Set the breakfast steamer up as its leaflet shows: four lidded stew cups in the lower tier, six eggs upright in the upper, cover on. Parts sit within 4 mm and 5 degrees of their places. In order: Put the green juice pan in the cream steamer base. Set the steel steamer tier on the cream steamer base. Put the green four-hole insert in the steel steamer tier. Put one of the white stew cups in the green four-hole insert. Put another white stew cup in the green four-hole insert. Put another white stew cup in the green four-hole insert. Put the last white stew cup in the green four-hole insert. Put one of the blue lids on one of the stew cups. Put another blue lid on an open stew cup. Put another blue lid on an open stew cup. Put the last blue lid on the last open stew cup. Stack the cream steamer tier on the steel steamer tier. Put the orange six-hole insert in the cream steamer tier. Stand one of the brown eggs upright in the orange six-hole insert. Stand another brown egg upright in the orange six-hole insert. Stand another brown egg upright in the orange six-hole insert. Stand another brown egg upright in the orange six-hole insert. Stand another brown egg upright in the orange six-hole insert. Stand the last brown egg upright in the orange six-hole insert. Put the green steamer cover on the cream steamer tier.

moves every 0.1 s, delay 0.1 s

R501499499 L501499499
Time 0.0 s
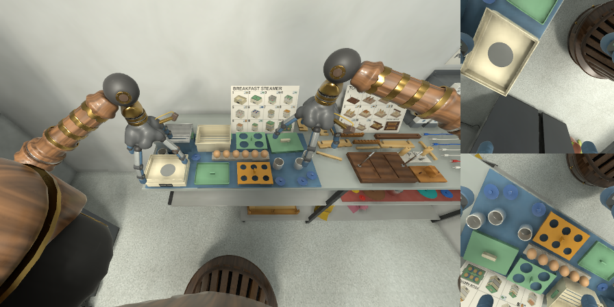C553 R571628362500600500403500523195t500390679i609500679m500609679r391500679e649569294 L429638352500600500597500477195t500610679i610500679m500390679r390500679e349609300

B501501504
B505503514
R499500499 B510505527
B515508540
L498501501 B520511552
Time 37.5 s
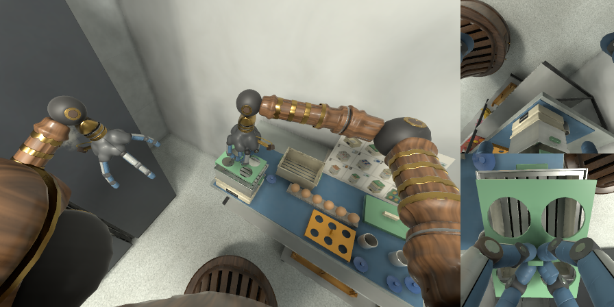C553 R512658362497600497402496483010t500485677i514499676m499515676r485500677e611587325 L405650351527596503425520563195t500610679i610500679m500390679r390500679e344619261

R502499498
hold
hold
Ri487507492m507486492r514489491
R501499498501499501500
R501500498502498503500
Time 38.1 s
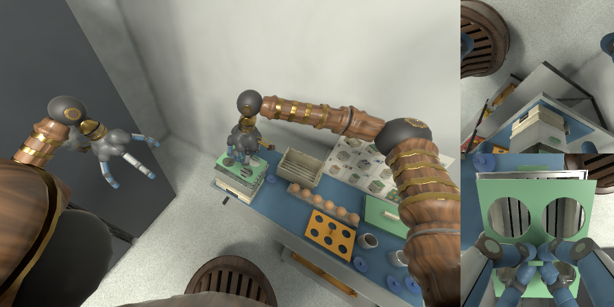C553 R512658362496600497402496482010t500485677i514499676m500515676r484500677e611587324 L405650351527596503425520563195t500610679i610500679m500390679r390500679e344619261

R502503498502498503500
R502507498501499502500
R501509498
R501508499
R502505498
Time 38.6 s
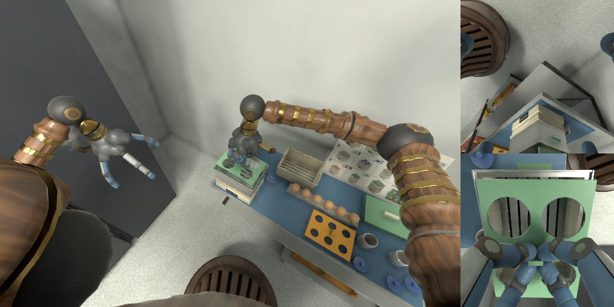C553 R512661362493600499402493480010t500485677i514499676m500515676r485500676e614590322 L405649351527596503425520563195t500610679i610500679m500390679r390500679e343619261

R503502497t499511494i490508495m508489494r511491494
R503501497t499509495i493508496m508492495r508493495
R502501498500500499500t499509495
R500501499499500497500t499509495
R499501500498500497500
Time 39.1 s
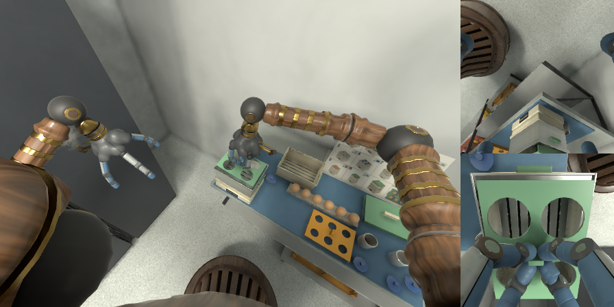C553 R513663361494600499402494480011t500485677i515500677m500516677r484501676e614591322 L405649351527596503425520563195t500610679i610500679m500390679r390500679e343619261

R500501501
R501500503
R501499502501500499500
R501500499503500498500
R500501497504500498500
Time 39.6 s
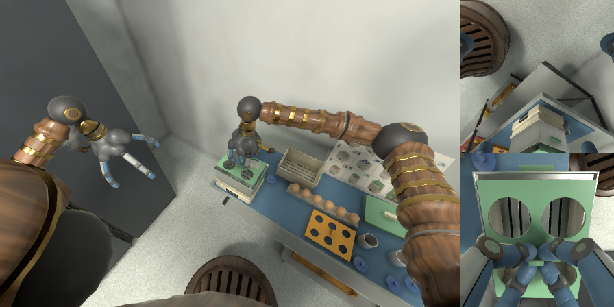C553 R513664362498600499402498480011t500485677i515500676m500516677r484501676e611590324 L405649351527596503425520563195t500610679i610500679m500390679r390500679e344619261

R499502497504500498500
R499502497
hold
R500500498
hold
hold
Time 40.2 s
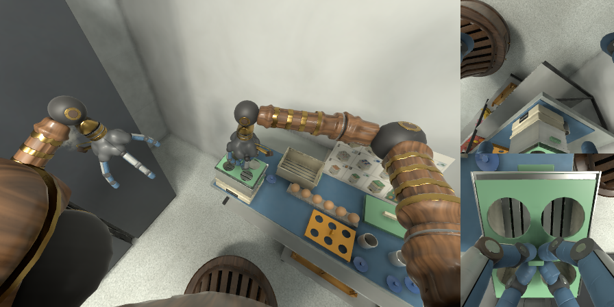C553 R512665362500600502402500480011t500485677i515500676m500516677r484501676e610590324 L405650351527596502425520563195t500610679i610500679m500390679r390500679e344619261

hold
R501505499
R501511499
R501517499499500501500e498507499
R501521499
R501524499
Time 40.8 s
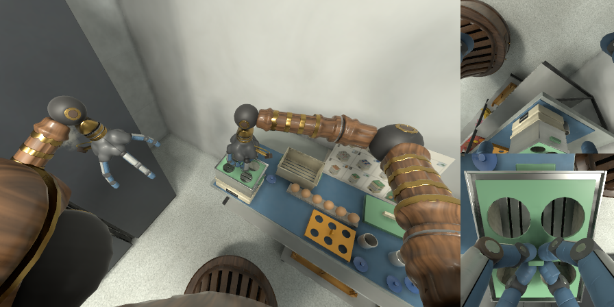C553 R512669362499600501402500480011t500485677i515500676m500516677r484501676e610592324 L405650351527596503425520563195t500610679i610500679m500390679r390500679e344619261

R501523499t499510494i490507494m507489494r510491495
R501519498t500511493i488507493m507487492r512491493
R501515498t500513492i486507492m507485491r514491492
R501511499t499511494i489507494m507488493r511491494
R501507499t499508495i492507495m507491495r508492496
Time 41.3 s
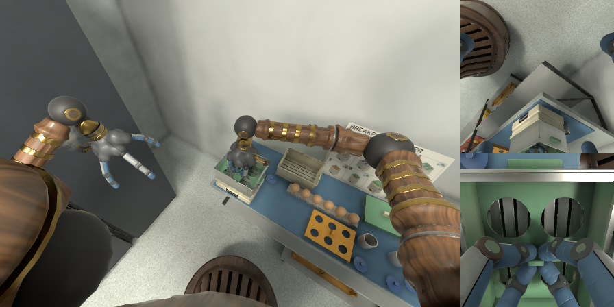C553 R512682362499600501402499480011t500485677i515500676m500515676r485501677e609600322 L405650351527596503425520563195t500610679i610500679m500390679r390500679e344619261

R501503498
hold
R501499499
hold
Rt500507497i494504497m504493497r506496497
Rt500502499i498502499m502498499r502498499
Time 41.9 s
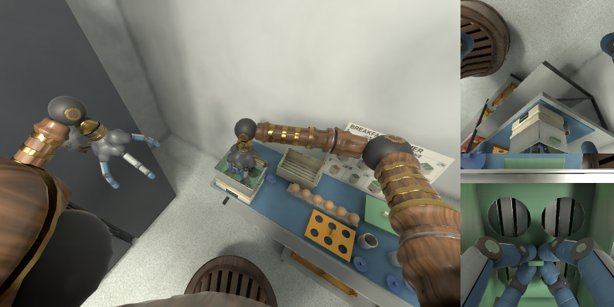C553 R513684362499600501402499480011t500485677i515500676m500516677r484501677e609600322 L405650351527596503425520563195t500610679i610500679m500390679r390500679e344619261

Rt500499500i501500500m500501500r499500500
Rt500498500i501500500r499499500
Ri502501500m501502500r498499500
Rt500498500i503501500m501502500r498499500
Rt500495500i505500500m500505500r495499500
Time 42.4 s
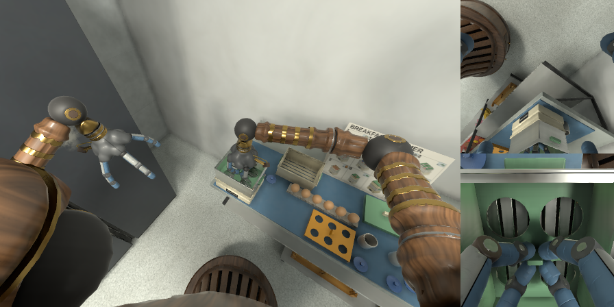C553 R513684362499600501402499480015t500482678i517500677m500517677r482501677e609600322 L405650351527596503425520563195t500610679i610500679m500390679r390500679e344619261

Rt500493500i506500501m500506501r493499500
Rt500494501i506500502m500506501r494499501
Rm500504501
Ri503500501m500502501
Rm500501501
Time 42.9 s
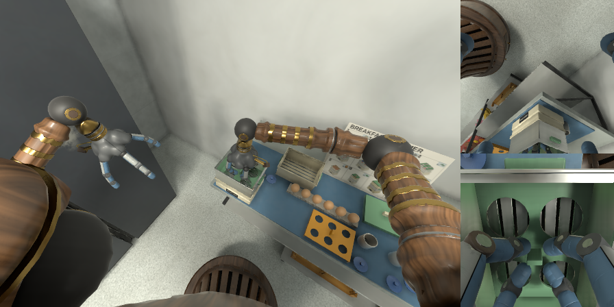C553 R513684362499600501402499480031t500475678i525500678m500525678r475500678e609600322 L405650351527596503425520563195t500610679i610500679m500390679r390500679e344619261

R501498499
R501495499
R500492498
R500488498e499493503
R501486499e499490504
R501490499
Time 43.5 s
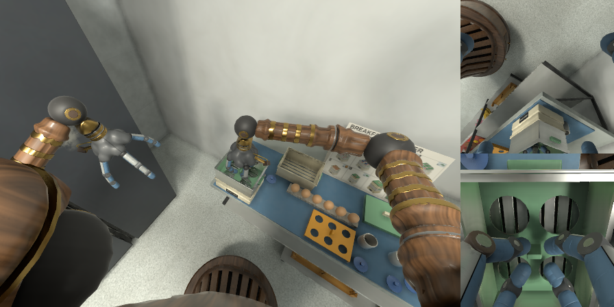C553 R512679362499600501402499480031t500475679i525500679m500525679r475500678e610598322 L405650351527596503425520563195t500610679i610500679m500390679r390500679e344619261

hold
hold
hold
R501487499t500494500i506500500m500506500r494500501
R501474500500498500500t500488500i512500500m500512500r488500501
R502467505500489500500t500484500i517500500m500517500r484500500
